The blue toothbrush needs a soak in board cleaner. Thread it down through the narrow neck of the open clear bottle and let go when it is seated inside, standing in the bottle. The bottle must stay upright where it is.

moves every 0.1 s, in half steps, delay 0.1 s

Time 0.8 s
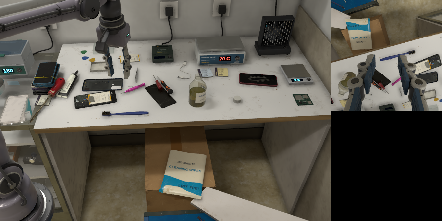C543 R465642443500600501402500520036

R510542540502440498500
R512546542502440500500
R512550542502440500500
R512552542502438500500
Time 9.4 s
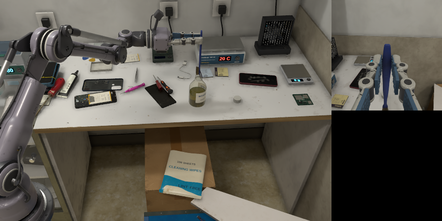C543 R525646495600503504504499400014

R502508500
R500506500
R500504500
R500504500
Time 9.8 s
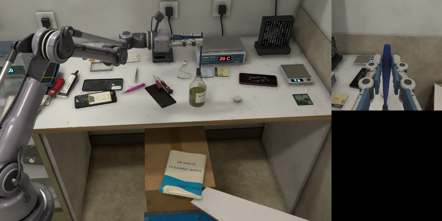C543 R525647495600502504504499400014

R500500500
hold
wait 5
R502498500500498500500
R502498498
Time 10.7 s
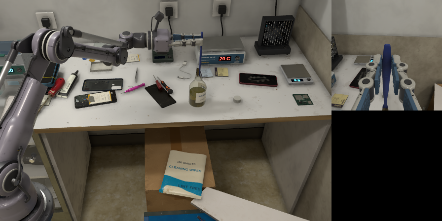C543 R525647495600503504504499400014

hold
R504500501
hold
R504500501
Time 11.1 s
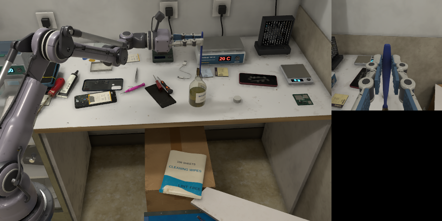C543 R526647495600503505505499400014

hold
hold
R500502500
R500504500
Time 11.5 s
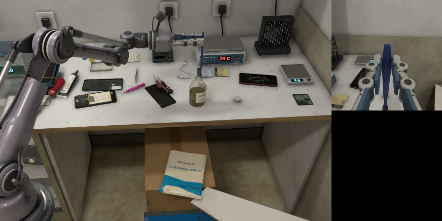C543 R526647495600503505505499400014

R500504500
R500504500
R498508500
R498508500
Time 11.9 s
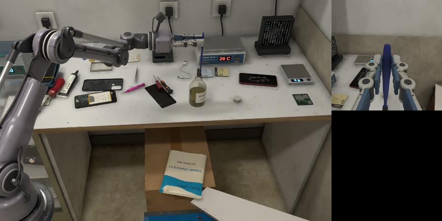C543 R526648495600503505505499400014

hold
R500502500
hold
hold
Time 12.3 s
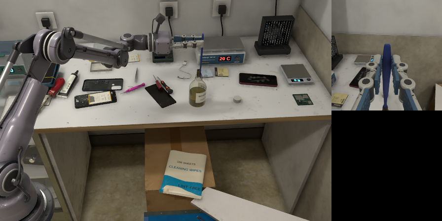C543 R526649495600502505505499400014

R500504500
R500508500
R500514500
R500518500
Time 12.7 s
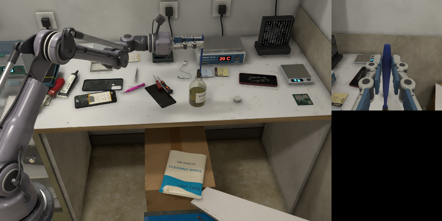C543 R526650495600502505505499400014

R500520500
R500522500
R500526500
R500528500
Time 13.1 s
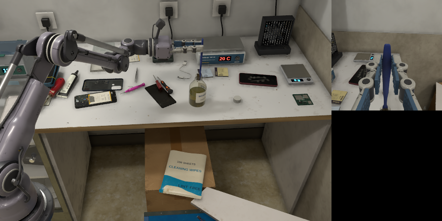C543 R526654495600502505505499400014

R500530500
R500532500
R498538500
R496544499
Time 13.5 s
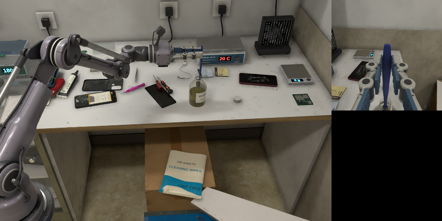C543 R526661495600502505505499400014

R496550499
R496552499
R496546499
R498538500
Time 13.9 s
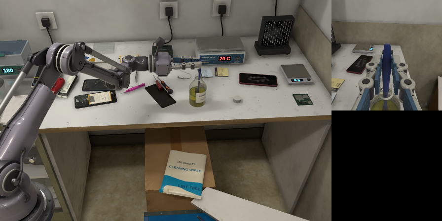C543 R525672495600502505505499400014

R500528500
R500518500
R500512500
R500508500
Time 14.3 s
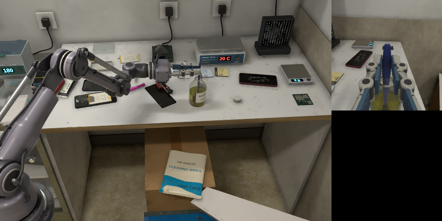C543 R525678495600502505505499400014

R500504500
R500502500
hold
hold
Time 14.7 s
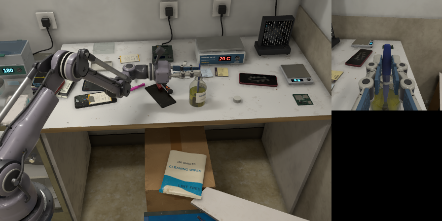C543 R525679495600503505505499400014

R500500500500500500540
R500500500500500500540
R500500500500500500540
R500500500500500500529
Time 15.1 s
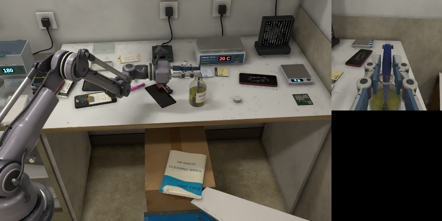C543 R525679495600502505505499400027

hold
hold
R492500499
R476498498
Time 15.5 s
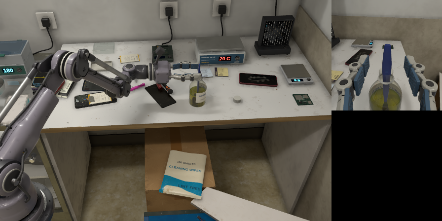C543 R525679495600502505505499400056

R454490497
R434480496
R428468497
R430456498
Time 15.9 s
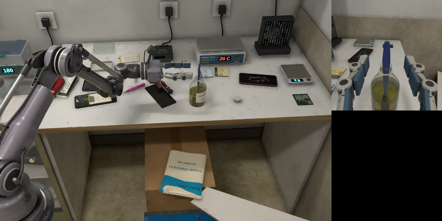C543 R516677495600502505505499400056

R442452497
R460460498
R480474499
R492488499
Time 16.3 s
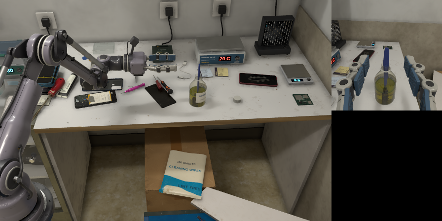C543 R503668494600503505505499400056

hold
hold
hold
hold
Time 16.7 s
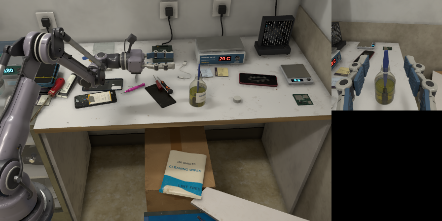C543 R502666494600502505505499400056

hold
hold
hold
hold
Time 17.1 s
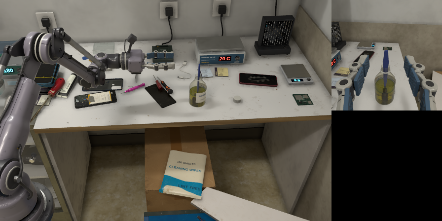C543 R502666494600502505505499400056

hold
hold
hold
hold
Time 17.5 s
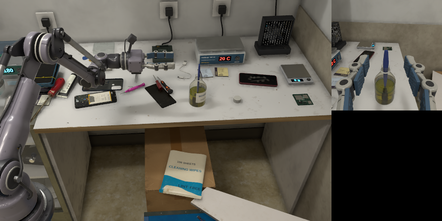C543 R502666494600502505505499400056

done
